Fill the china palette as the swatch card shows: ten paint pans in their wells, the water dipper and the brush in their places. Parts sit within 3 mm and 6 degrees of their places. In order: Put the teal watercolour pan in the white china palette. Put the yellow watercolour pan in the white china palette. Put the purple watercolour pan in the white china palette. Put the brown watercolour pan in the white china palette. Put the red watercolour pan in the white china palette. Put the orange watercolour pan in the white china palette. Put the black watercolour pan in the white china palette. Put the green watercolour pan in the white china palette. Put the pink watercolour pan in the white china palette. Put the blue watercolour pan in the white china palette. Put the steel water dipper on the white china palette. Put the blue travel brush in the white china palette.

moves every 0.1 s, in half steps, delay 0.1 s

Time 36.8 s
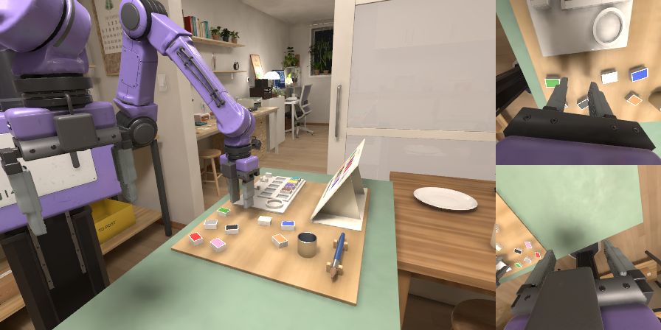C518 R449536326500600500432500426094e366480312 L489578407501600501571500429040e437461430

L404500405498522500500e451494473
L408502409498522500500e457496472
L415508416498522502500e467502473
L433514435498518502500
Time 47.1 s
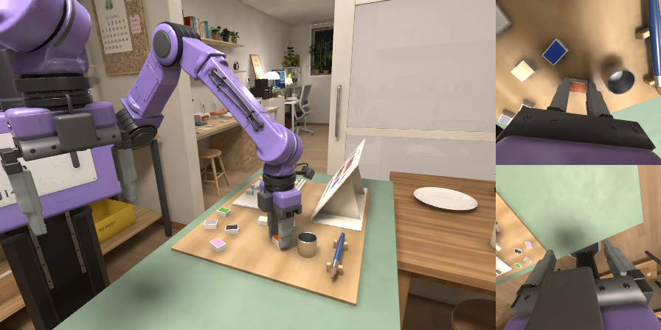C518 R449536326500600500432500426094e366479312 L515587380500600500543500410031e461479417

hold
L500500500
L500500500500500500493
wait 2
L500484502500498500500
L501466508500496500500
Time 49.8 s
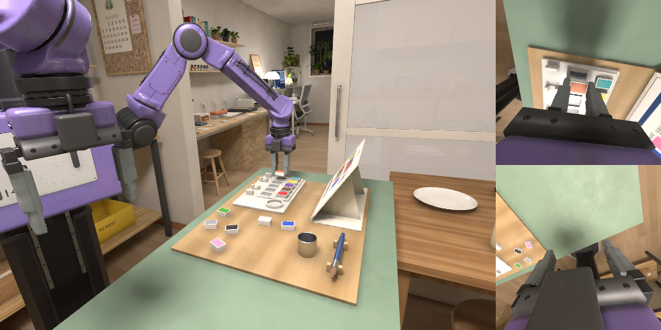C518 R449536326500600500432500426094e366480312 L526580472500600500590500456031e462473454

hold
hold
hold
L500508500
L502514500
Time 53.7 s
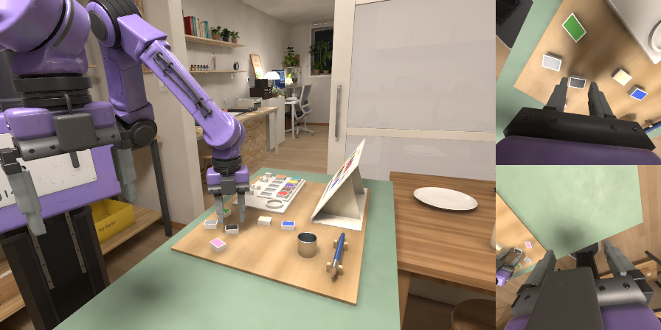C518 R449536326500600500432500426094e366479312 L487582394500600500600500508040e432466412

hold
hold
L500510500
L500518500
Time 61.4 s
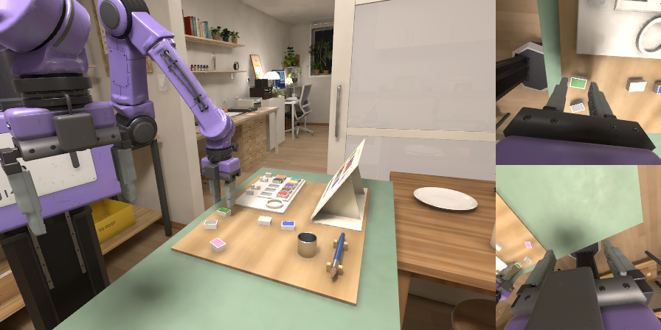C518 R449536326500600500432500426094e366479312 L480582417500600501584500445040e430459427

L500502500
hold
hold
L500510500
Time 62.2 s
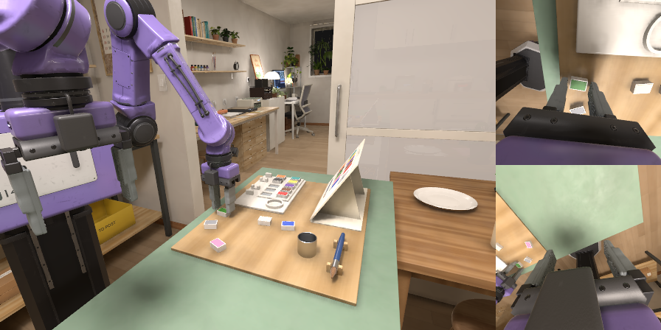C518 R449536326500600500432500426094e366479312 L480585417500600500584500445040e434460427

L500510500
hold
hold
hold
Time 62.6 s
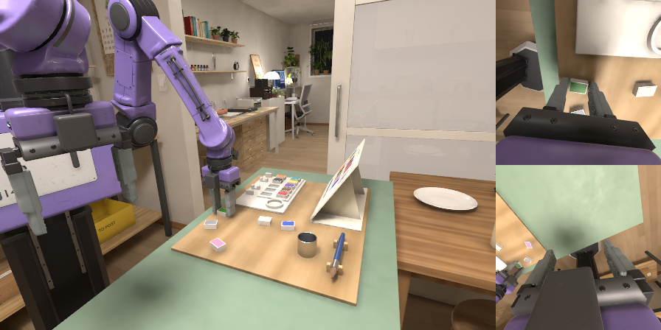C518 R449536326500600500432500426094e366479312 L480587417500600500584500445040e436461427

L500500500500500500493
hold
L500500500500500500493
hold
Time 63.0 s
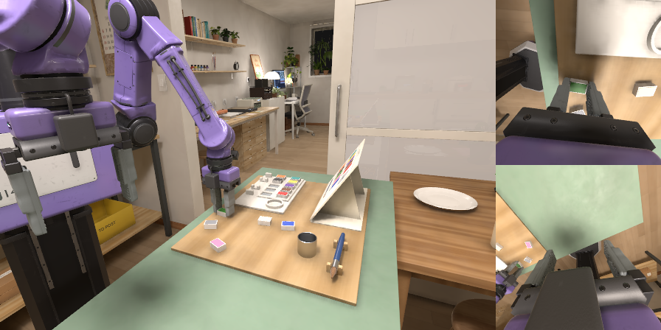C518 R449536326500600500432500426094e366479312 L480587417500600500584500445031e436461427

hold
hold
L498500500500500500493
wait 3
L502484502
L505466506
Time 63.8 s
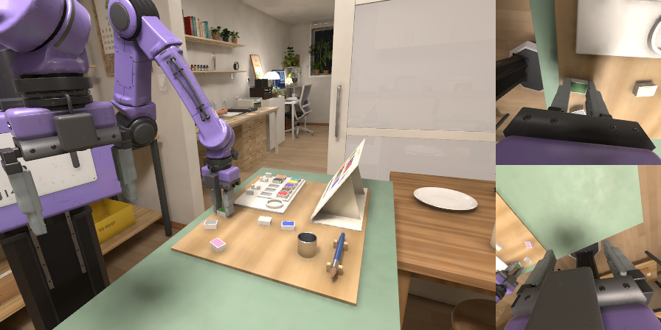C518 R449536326500600500432500426094e366479312 L479587417500600500584500445031e435461427

L520450522500498500500
L539446544500494502500
L563458568500492502500e513498525
L579476584500492500500
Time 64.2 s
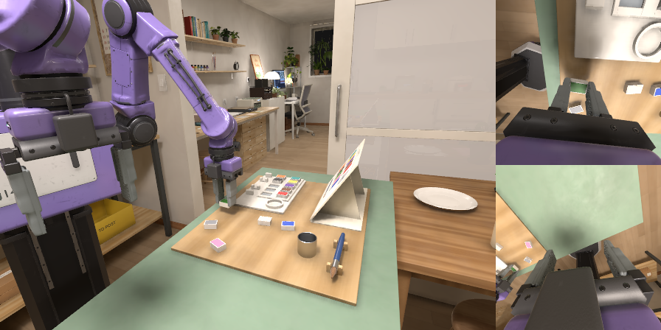C518 R449536326500600500432500426094e366479312 L484578422500600500585500447031e432459432

L588492593502492500500
L590500597502492500500
L590500597502492500500
L589502597502492498500e566526537
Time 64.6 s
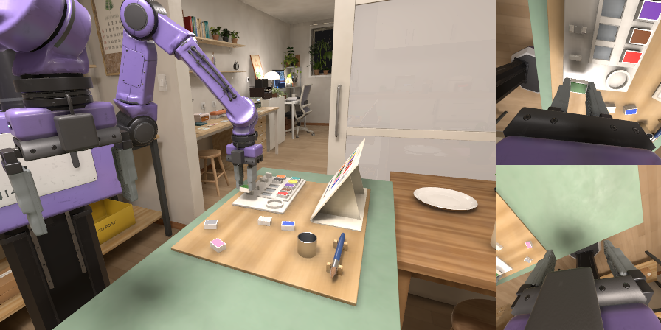C518 R449536326500600500432500426094e366479312 L500576437499600499587501451031e443461439

L584506592502492498500e564530534
L577512585502494498500e562532532
L561520564502494498500
L541526542
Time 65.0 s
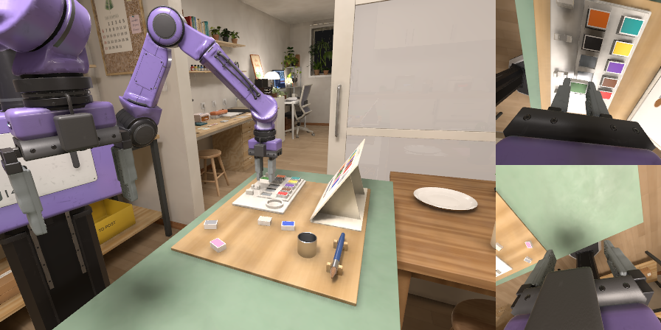C518 R449536326500600500432500426094e366479312 L514578453499600500589501455031e454467445

L520522520
L509514507
hold
L500502500
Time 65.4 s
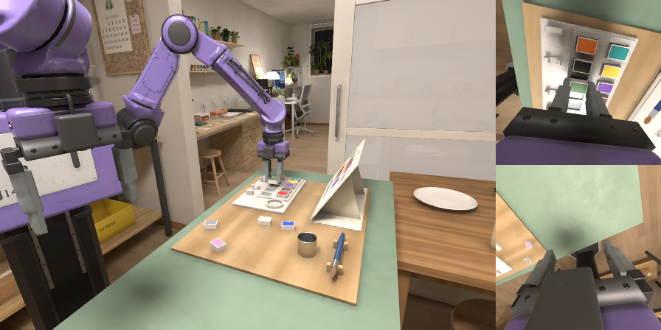C518 R449536326500600500432500426094e366479312 L518581457500600500590500456031e458469446

hold
hold
L500508500
L500514500500498500500
L500518500
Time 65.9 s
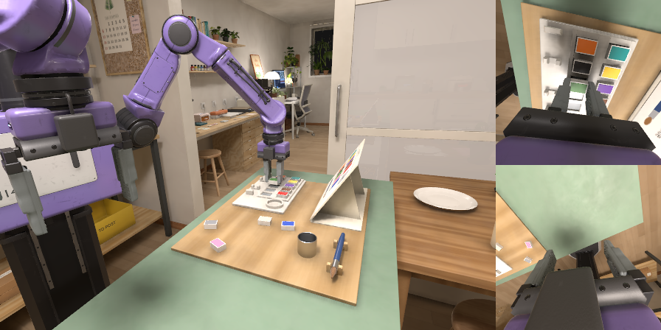C518 R449536326500600500432500426094e366479312 L518582457500600500590500456031e459470446

L500516500
L500510498
L500506498
hold
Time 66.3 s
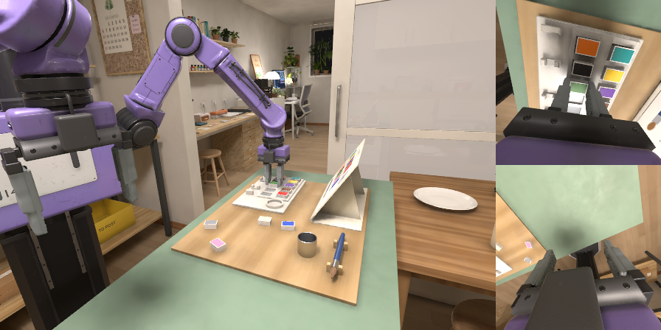C518 R449536326500600500432500426094e366479312 L518585457500600500590500456031e460470446

L500502500500500500510
L500502500500500500509
hold
hold
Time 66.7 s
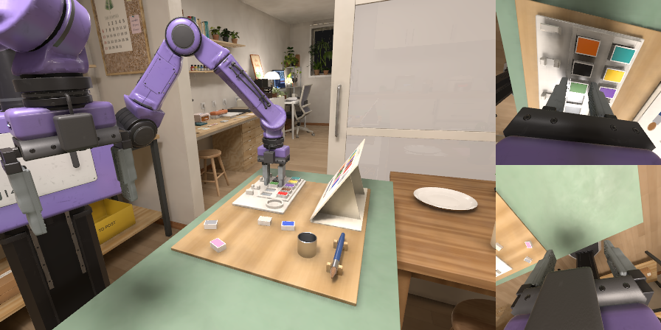C518 R449536326500600500432500426094e366479312 L518585457500600500590500457040e460471446

L498500500
hold
hold
hold
L500486498
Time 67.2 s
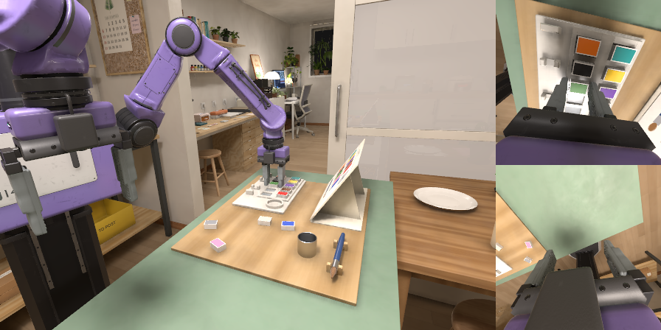C518 R449536326500600500432500426094e366479312 L518585457500600500590500457040e460471446

L495470492500502500500
L485462469500506500500
L472466441500510500500
L459478412500514502500
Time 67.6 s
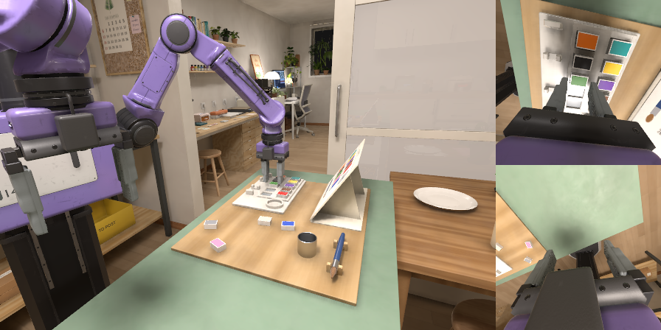C518 R449536326500600500432500426094e366479312 L516580453500600500589500454040e455467444

L451488396500514502500
L448496391500516502500e460482448
L446498389498516500500e460486448
L446500389498516500500
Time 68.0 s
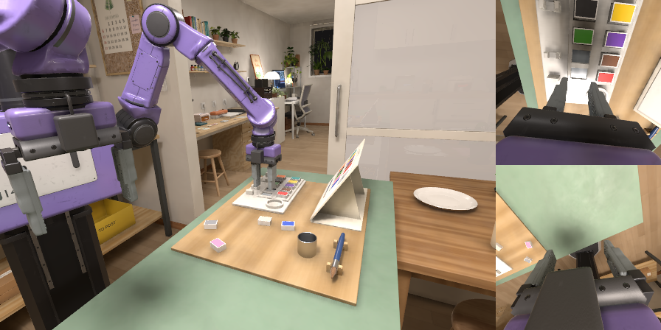C518 R449536326500600500432500426094e366479312 L507578434500600501584501446040e448464435

L446500387498514500500
L446500387498516500500
L448500387498516500500
L446500387498516500500
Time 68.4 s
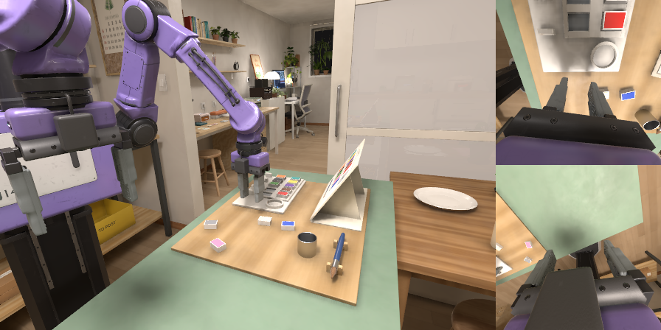C518 R449536326500600500432500426094e366479312 L497578414500600500578500438040e441462427

L446500387500516502500e465504451
L446500387500516502500e465506451
L448502387498516500500e469508453
L451504393498514500500e474510459
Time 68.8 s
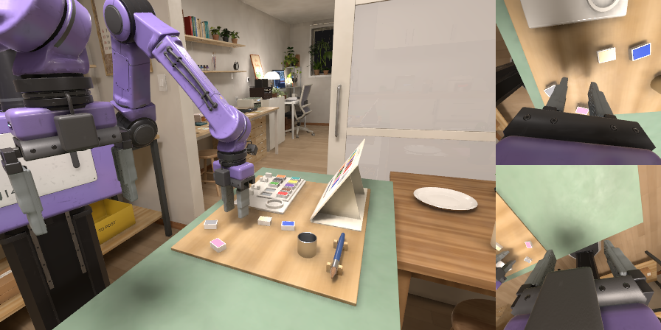C518 R449536326500600500432500426094e366480312 L487578394500600501572501430040e434463419

L456508402498512500500e480512462
L464514425498510502500e491514469
L477518448498508502500e502512476
L487518471
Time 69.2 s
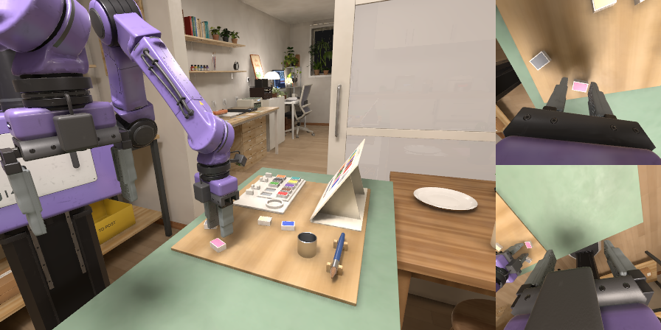C518 R449536326500600500432500426094e366480312 L480581380500600501567501426040e431466412

L497512488498502500500
hold
hold
L500500500
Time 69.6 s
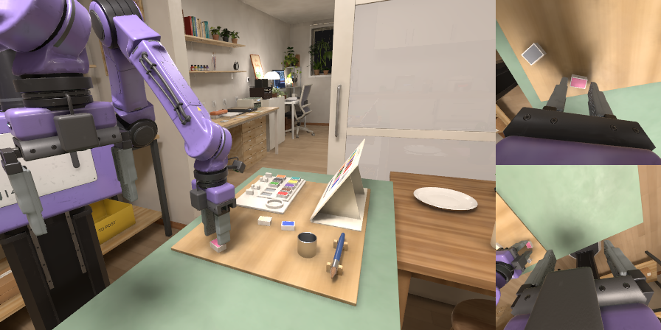C518 R449536326500600500432500426094e366480312 L480582379500600500566500425040e432466411

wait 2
L500508500
L500516500
L500522500500502500500
L500520500
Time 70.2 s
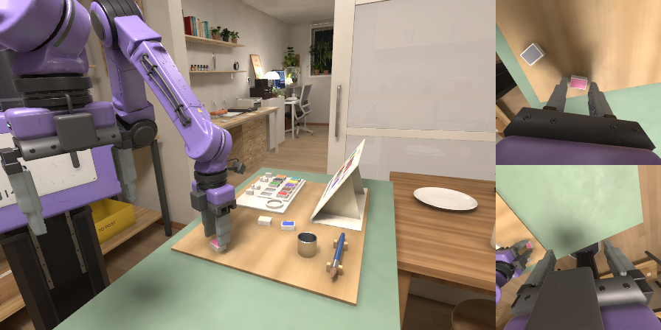C518 R449536326500600500432500426094e366480312 L480584379500600500566500425040e433467410

L500516500
L500510500
hold
hold
